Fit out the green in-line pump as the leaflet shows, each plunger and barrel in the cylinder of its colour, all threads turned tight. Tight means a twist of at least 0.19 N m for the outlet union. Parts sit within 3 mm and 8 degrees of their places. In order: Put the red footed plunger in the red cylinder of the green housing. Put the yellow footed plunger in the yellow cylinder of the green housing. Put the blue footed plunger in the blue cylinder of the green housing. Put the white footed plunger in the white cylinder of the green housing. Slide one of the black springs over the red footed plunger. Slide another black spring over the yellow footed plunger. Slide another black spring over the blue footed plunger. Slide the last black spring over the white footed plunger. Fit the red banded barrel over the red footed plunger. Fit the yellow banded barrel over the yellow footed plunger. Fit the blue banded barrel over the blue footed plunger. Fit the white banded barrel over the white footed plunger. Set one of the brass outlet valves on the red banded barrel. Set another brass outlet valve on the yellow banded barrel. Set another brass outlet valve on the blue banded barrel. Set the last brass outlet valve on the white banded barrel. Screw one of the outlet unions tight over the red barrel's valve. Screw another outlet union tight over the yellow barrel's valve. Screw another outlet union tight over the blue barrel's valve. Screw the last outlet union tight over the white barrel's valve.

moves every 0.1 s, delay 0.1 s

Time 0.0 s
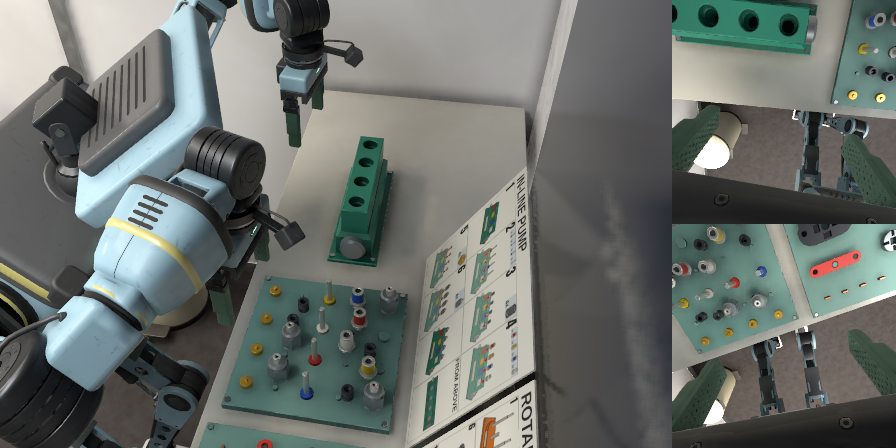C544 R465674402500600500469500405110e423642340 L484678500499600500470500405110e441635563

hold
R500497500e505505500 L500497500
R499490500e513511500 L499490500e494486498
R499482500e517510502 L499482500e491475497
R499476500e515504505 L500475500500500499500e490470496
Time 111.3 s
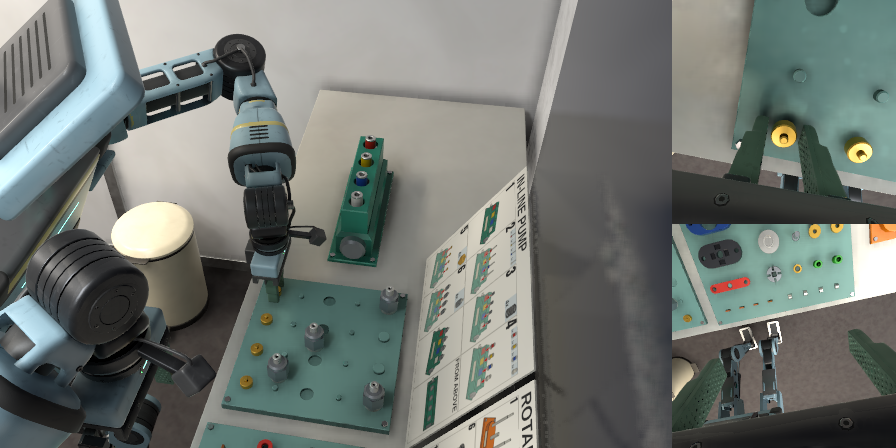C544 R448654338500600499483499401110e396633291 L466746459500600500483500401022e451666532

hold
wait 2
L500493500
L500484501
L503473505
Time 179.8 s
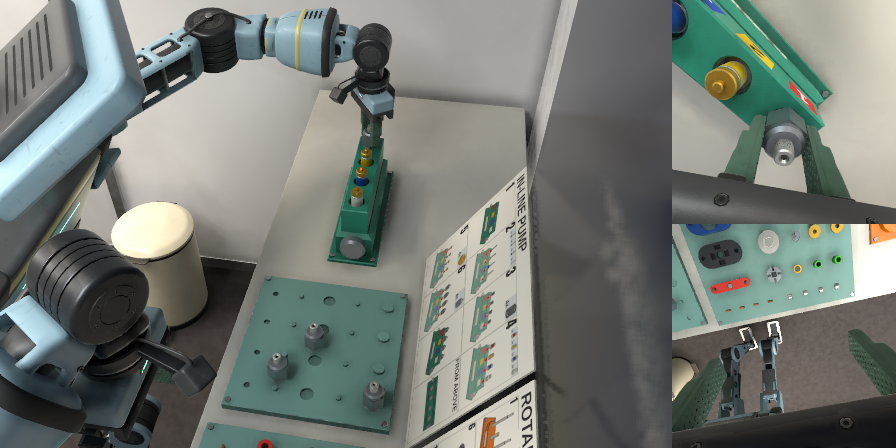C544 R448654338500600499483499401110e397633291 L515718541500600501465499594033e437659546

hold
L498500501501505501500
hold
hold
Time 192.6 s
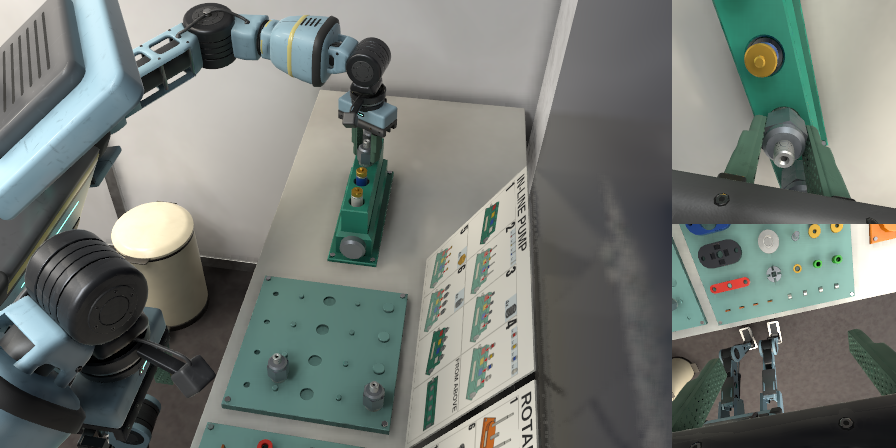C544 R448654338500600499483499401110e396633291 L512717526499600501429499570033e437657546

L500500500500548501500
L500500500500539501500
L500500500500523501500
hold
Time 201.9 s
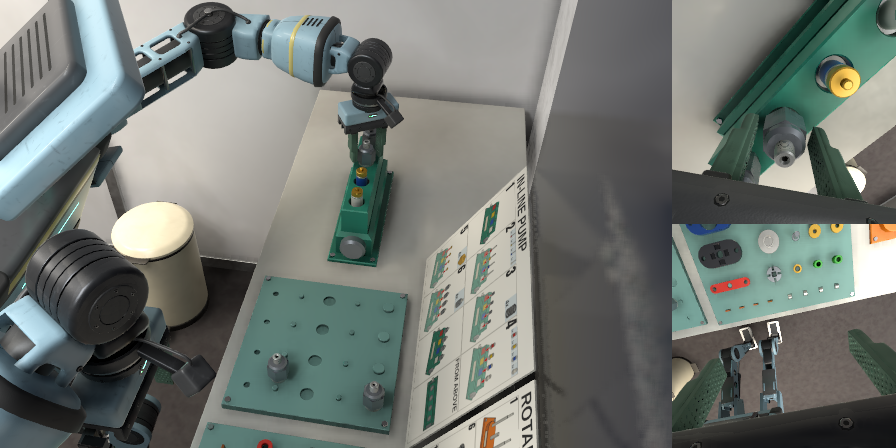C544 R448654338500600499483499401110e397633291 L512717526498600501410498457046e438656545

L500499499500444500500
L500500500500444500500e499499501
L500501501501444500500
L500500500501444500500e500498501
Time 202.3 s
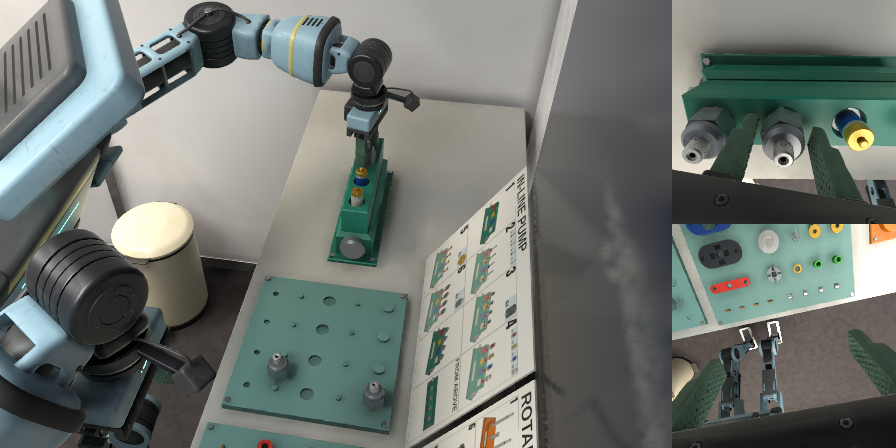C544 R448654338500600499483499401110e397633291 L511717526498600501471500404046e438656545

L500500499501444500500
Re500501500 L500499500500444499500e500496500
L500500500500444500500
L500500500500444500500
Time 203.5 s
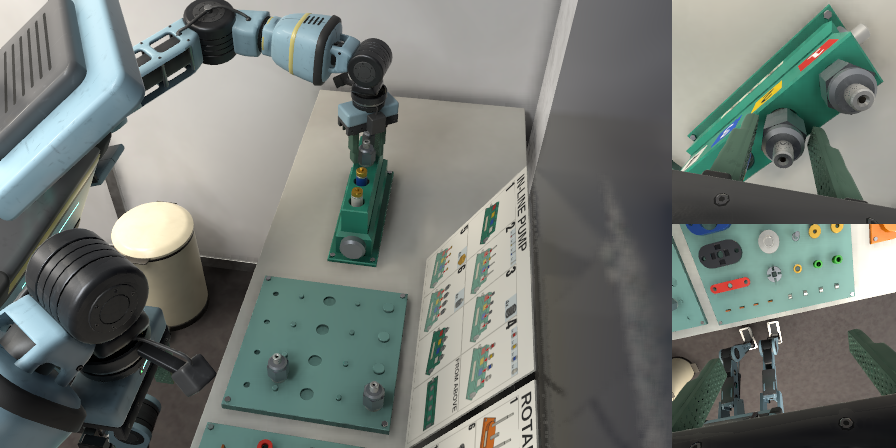C544 R448654338500600499483499401110e397633291 L512717526498600501589502547046e438654545

L500500500
L500500501500501499460
L500500500500501499460
L500500500500500500460
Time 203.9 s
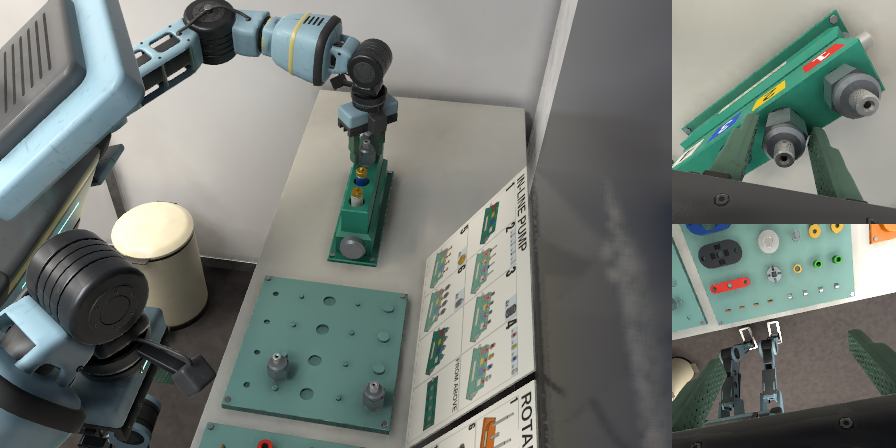C544 R448654338500600499483499401110e397633291 L511717526498600501587501550046e438654545

hold
hold
hold
L500500500500500500463
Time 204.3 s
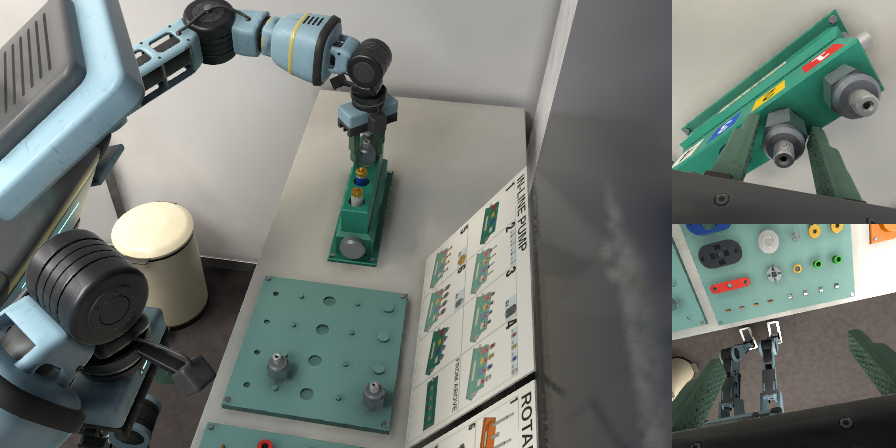C544 R448654338500600499483499401110e397633291 L512717526498600501587501550044e438654545

hold
L500500500500503500500
L500500500499518500500
L500500500499535500500e499499500
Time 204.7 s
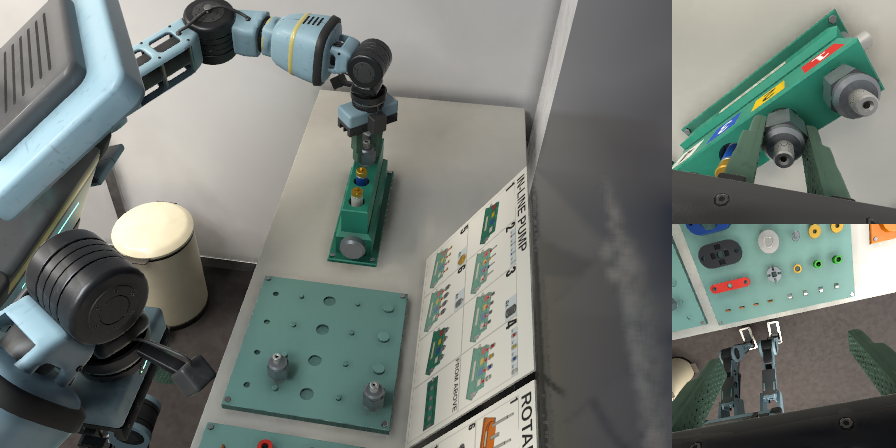C544 R448654338500600499483499401110e397633291 L512717526498600501587501549033e438654545

L500500500499547500500
L500500500499553501500
L500500500499556501500e501501499
L500500500499556501500
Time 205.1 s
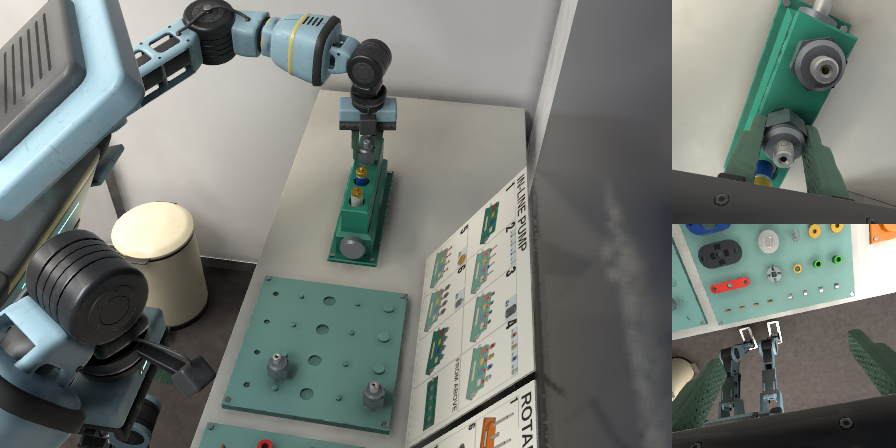C544 R448654338500600499483499401110e397633291 L512717526499600502599502487033e438654545

L499500500499556501500
L499500500499556501500e501501499
L499500500499556502500
L499500500499556502500
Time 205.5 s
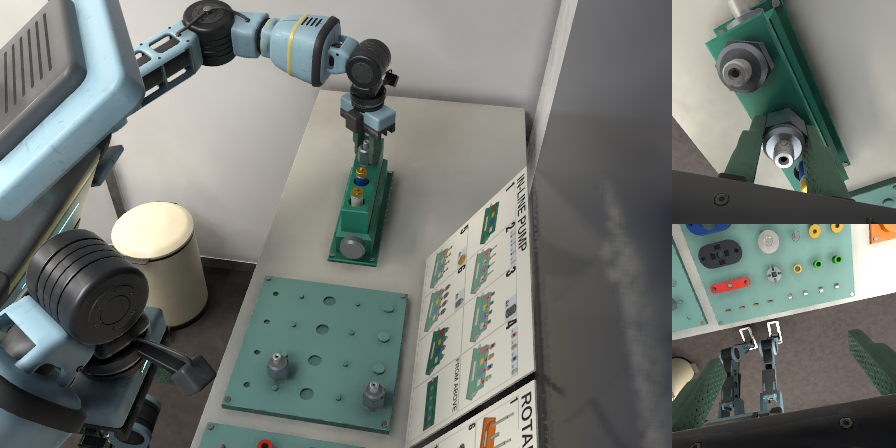C544 R448654338500600499483499401110e397633291 L512717526499600502557502418033e437655546

L499500500499556502500e502502500
L499500500500556501500
L499500500500556501500e502500500
L499500500500556501500
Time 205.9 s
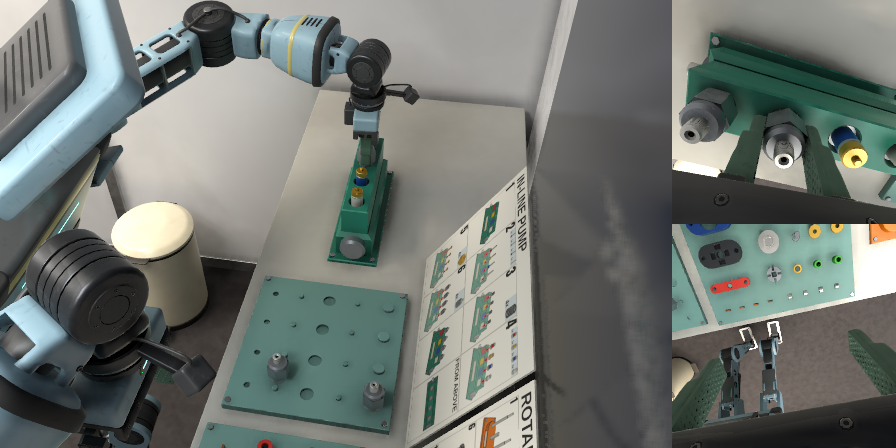C544 R448654338500600499483499401110e396633291 L512717526499600501477501403033e437656546

L499500500500556501500
L499500500500556501500e501500500
L499500500500556501500
L499500500500556501500
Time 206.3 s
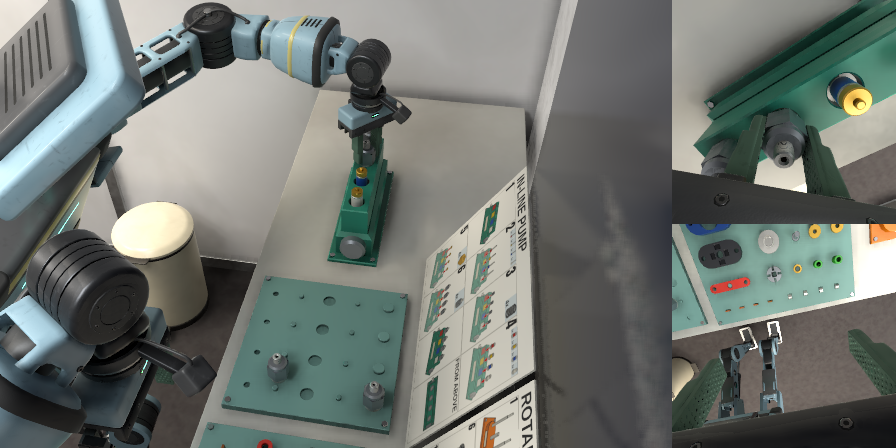C544 R448654338500600499483499401110e397633291 L512717526499600501413500451033e437656546

L499500500500556501500e502500499
L500500500500556501500
L500500500500556501500
L500500501500556501500e502500499
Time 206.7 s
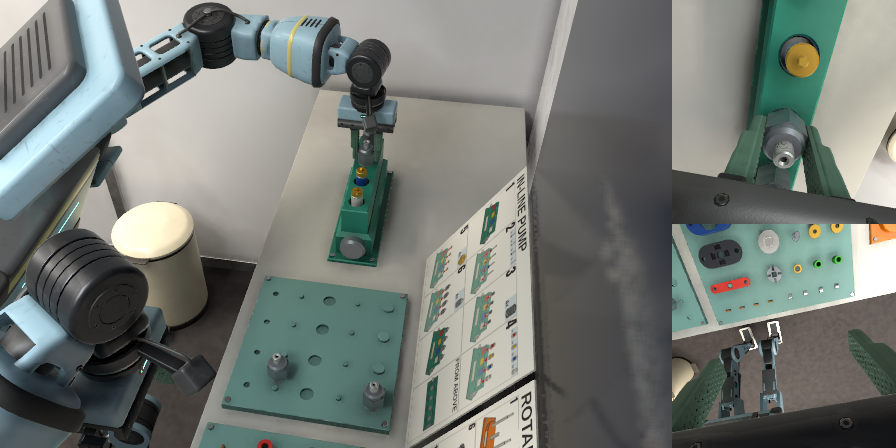C544 R448654338500600499483499401110e396633291 L512717526499600501405499532033e437657546

L500500501500556501500
L500500500500555501500
L500500500500551501500e503499498
L500500500500544501500
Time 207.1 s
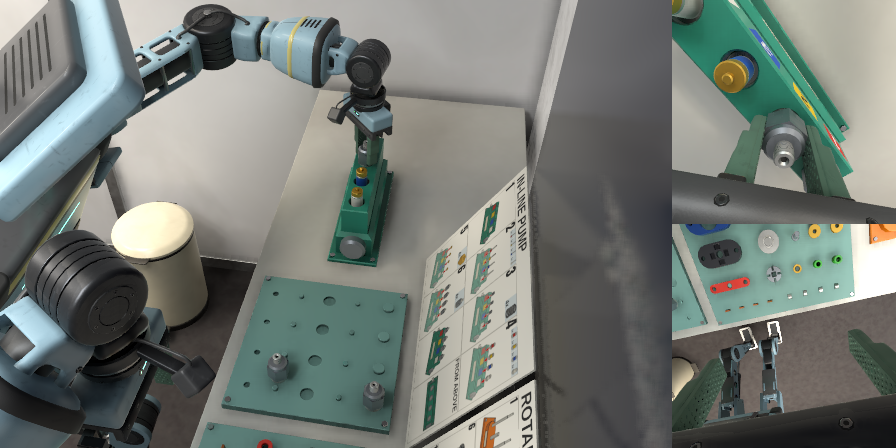C544 R448654338500600499483499401110e397633291 L512717526499600501459499591033e437658546

L500500500500526501500
L500500500500509501500
hold
hold
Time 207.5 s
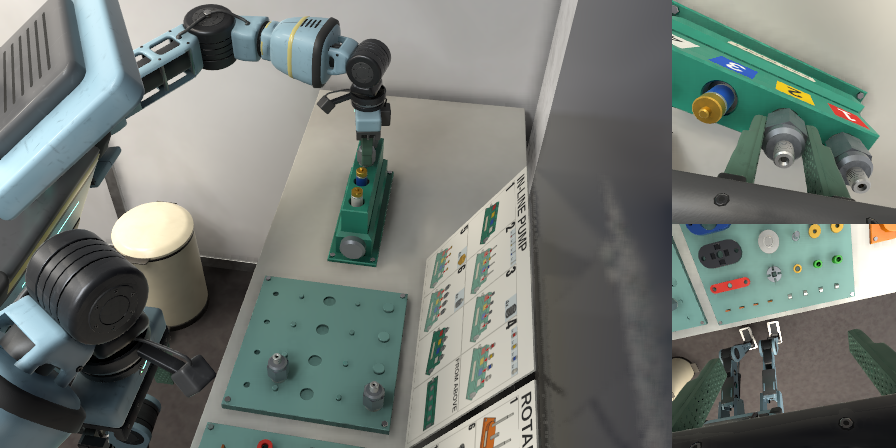C544 R448654338500600499483499401110e397633291 L511718526499600501500499600033e437657546

L500500500500500501513
hold
hold
hold
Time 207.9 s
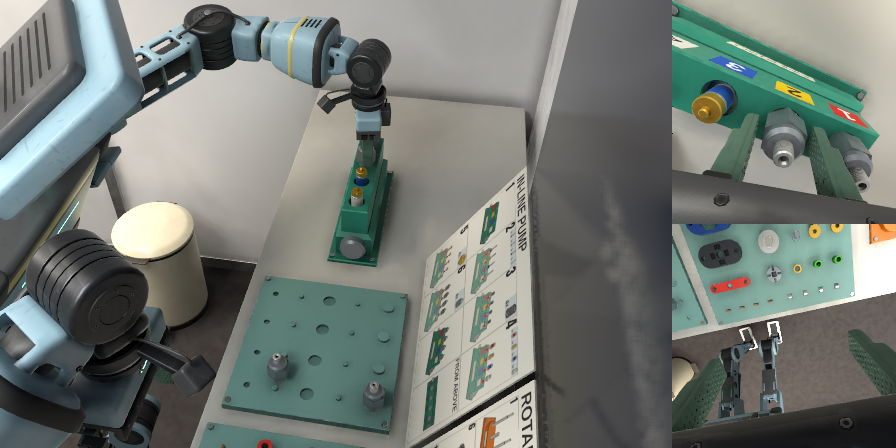C544 R448654338500600499483499401110e396633291 L512717526499600501500499600046e438657546

L499500500501490500500
L500500500501473500500
L500500500500458500500
L500500500500450500500e500497500
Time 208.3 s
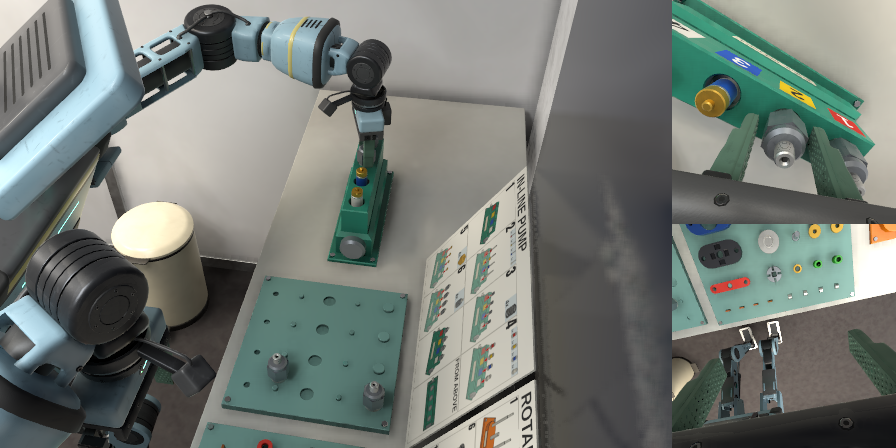C544 R448654338500600499483499401110e396633291 L511717526498600501482498598046e438658546

L500500501501446500500
L500500500501444500500
L500501500500444500500e501497500
L500500500500444500500
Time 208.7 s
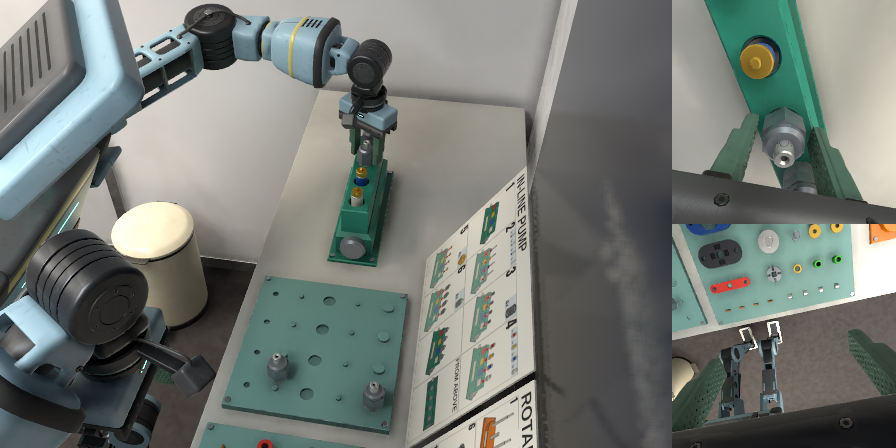C544 R448654338500600499483499401110e396633291 L511718526498600501418498557046e438657545

L500499500501444500500
L500500500501444500500
L500500500501444500500e500498500
L500500500500444500500
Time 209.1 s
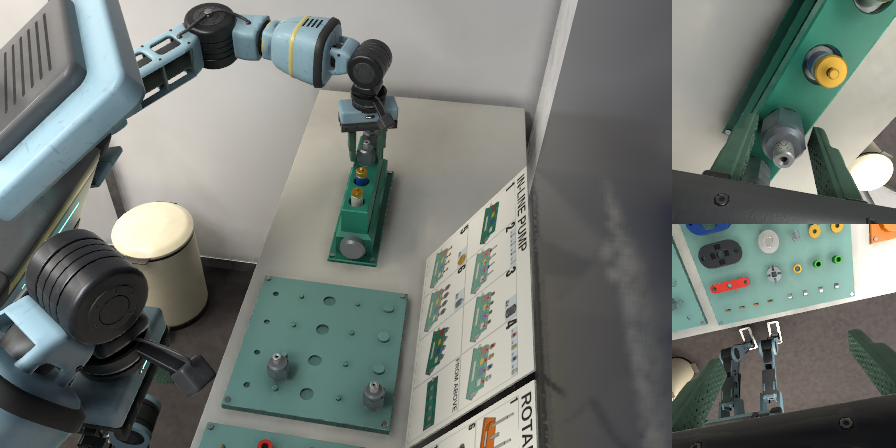C544 R448654338500600499483499401110e397633291 L511718526498600501403498477046e438657545

L500500500500444499500
L500501500501444500500e500498501
L500500500501444500500
L500499500500444500500
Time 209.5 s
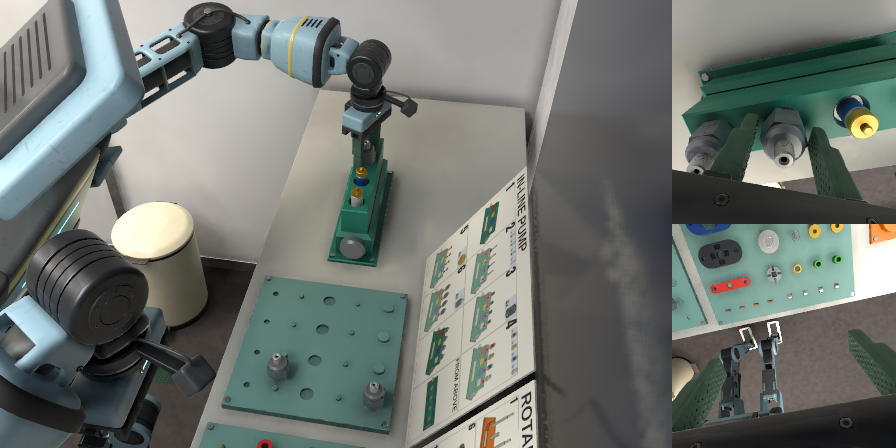C544 R448654338500600499483499401110e397633291 L511718526498600501452500412046e438656545

L500500500500444500500e500498501
L500500500500444500500
L500500500501444500500e500497500
L500501500501444500500
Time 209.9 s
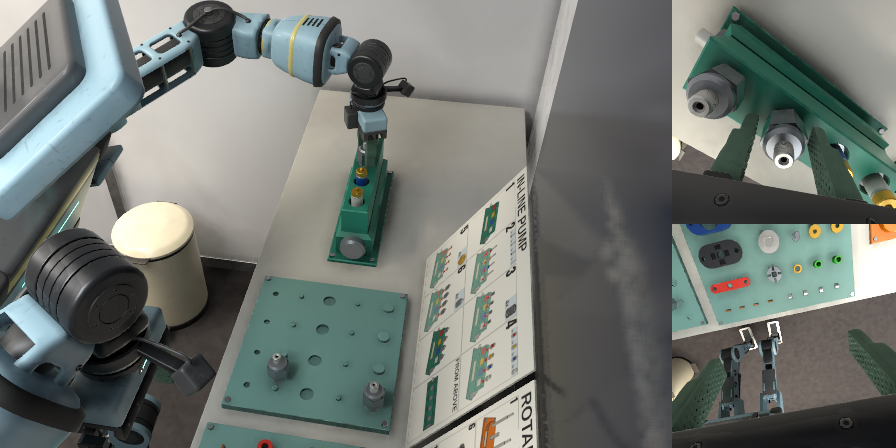C544 R448654338500600499483499401110e396633291 L512717526498600501532501405046e438655545

Re500501500 L500499500500444500500e500497499
L500500500500444500500
L500499500501444500500
L500499499501444500500e500498499
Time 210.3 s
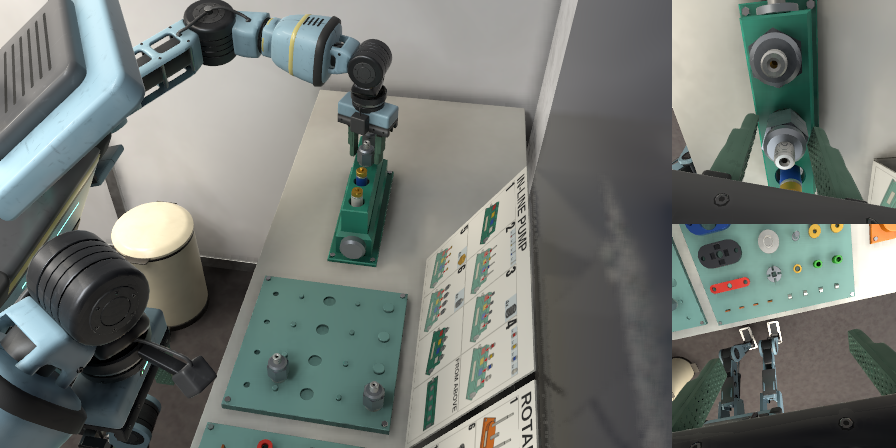C544 R448654338500600499483499401110e397633291 L511718526498600501592502461046e438655545

L500501500501447499500
L500500500501452499500
L500500500500465500500e500498499
L500500500500483500500
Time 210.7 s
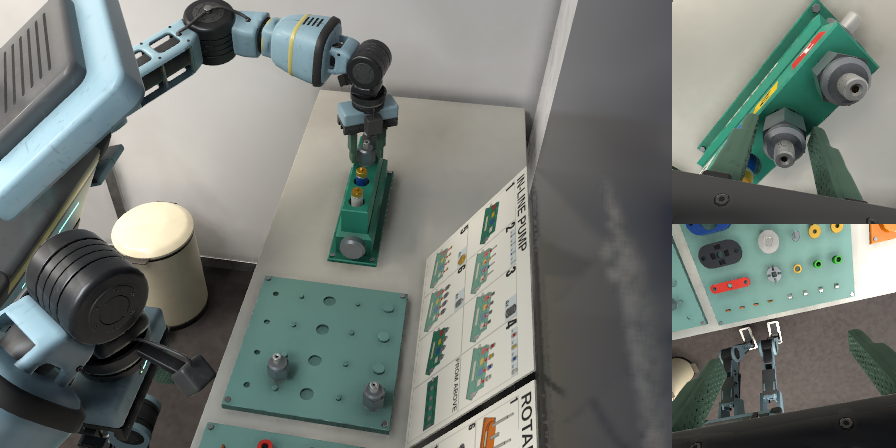C544 R448654338500600499483499401110e396633291 L511718526498600501593501537046e438654545

hold
hold
hold
L500500500500500500460
L500500500500500500460
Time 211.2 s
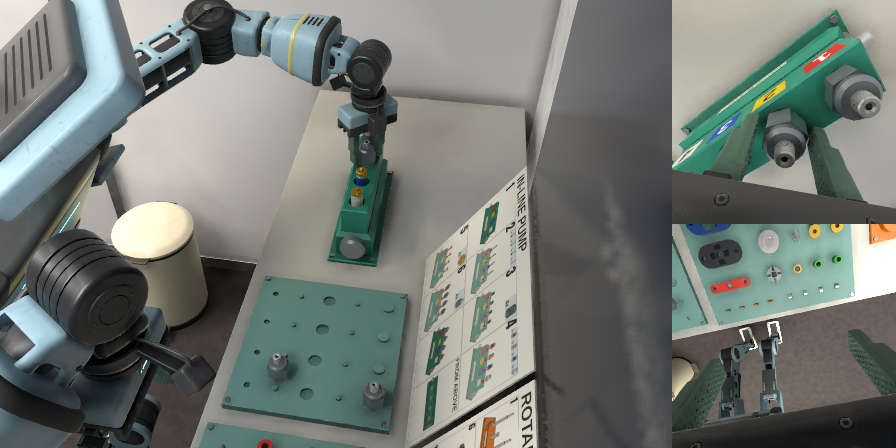C544 R448654338500600499483499401110e397633291 L511718526498600501586501550046e438654545

L500500500500500500460
hold
L500500500499510500500
L500500500499528500500
